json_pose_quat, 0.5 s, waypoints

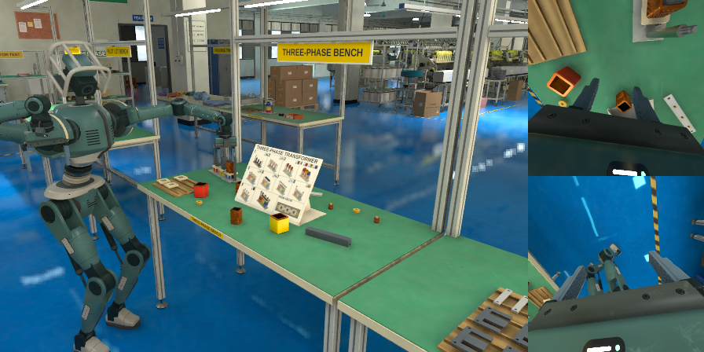R 247 -419 1124, 0 1 -100, -57 -82 -1, 110. L 561 382 959, -1 1 -100, 83 56 0, 59. Base. Camera 1385 -1452 1506, -30 90 -30, 95 32 0
{"right": {"position": [0.247, -0.419, 1.124], "rotation": [0.004, -0.954, 0.298, 0.003], "gripper": 0.110}, "left": {"position": [0.561, 0.382, 0.959], "rotation": [0.004, -0.471, -0.882, -0.001], "gripper": 0.059}, "base": [0.000, 0.000, 0.000]}

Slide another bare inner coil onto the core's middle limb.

{"left": {"position": [0.597, 0.252, 0.896], "rotation": [0.002, -0.577, -0.817, 0.000]}}
